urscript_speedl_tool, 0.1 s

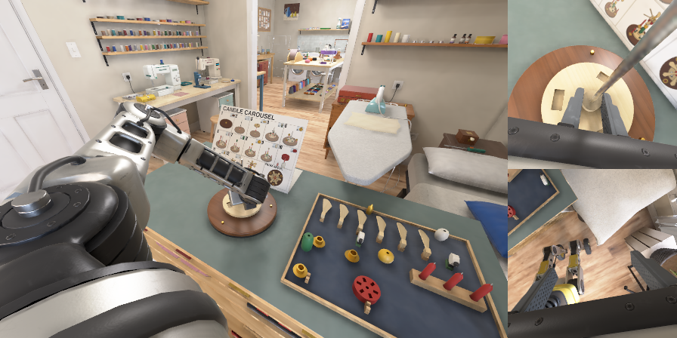R 405 83 -166, 0 100 0, 64 0 -77, 110. L -41 474 525, -22 72 66, 95 0 32, 26. Base. Head 50 34. Camera 537, 0 56 83, 100 0 0

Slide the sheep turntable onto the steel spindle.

speedl(in_tool([0.000, 0.000, 0.000, 0.00, 0.00, 0.00]), a=5) # right
rq_move(0) # right
speedl(in_tool([0.000, 0.000, 0.000, 0.00, 0.00, 0.00]), a=5) # left
rq_move(255) # left
set_base([0.000, 0.000, 0.00])
set_head([0.00, 0.00])
